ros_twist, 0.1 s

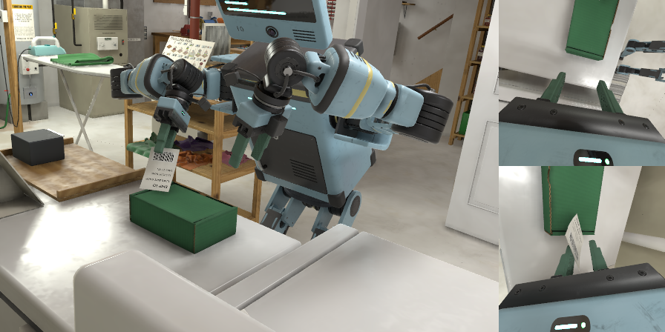R 507 -69 155, 54 21 -82, 74 34 58, 28. L 545 235 227, 1 -35 -94, -100 -4 1, 60. Base. Camera 1234 807 517, -73 -60 -33, -65 76 7

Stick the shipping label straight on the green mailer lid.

right_twist: {linear: {x: -0.024, y: -0.006, z: -0.015}, angular: {x: -0.02, y: -0.34, z: 0.52}}
right_gripper: {position: 0.014}
left_twist: {linear: {x: 0.000, y: 0.000, z: 0.000}, angular: {x: 0.00, y: 0.00, z: 0.00}}
left_gripper: {position: 0.060}
cmd_vel: {linear: {x: 0.000, y: 0.000}, angular: {z: 0.00}}
